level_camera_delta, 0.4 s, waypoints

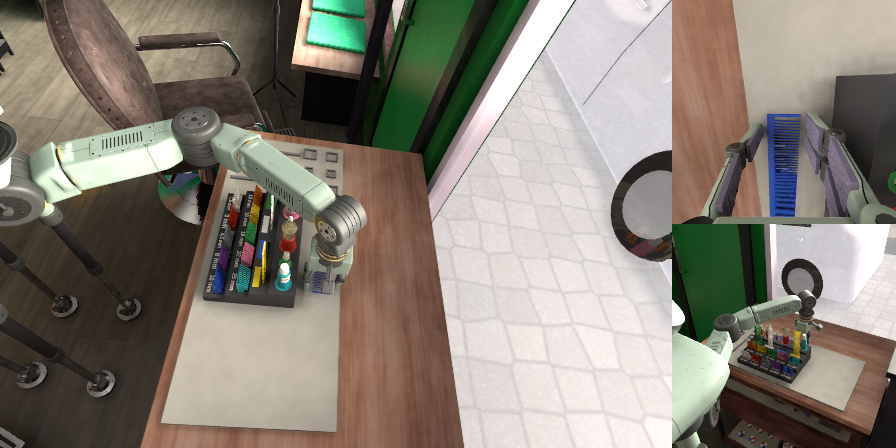R 91 767 374, 0 100 0, -100 0 7, 53. Base. Camera 798, 13 81 57, 99 -16 0

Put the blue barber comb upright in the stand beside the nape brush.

R500503500500501500481 B500500500
